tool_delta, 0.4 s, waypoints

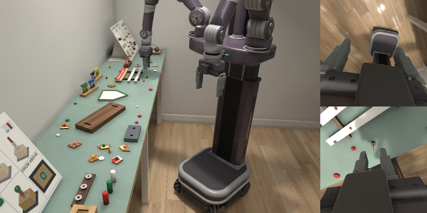R -85 594 1737, 1 100 0, 42 0 91, 28. L 205 439 1006, 0 100 0, -67 0 74, 94. Base. Camera 678, 0 46 89, 100 -1 0

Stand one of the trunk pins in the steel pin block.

R501499564500501500500 L500500500500500500500
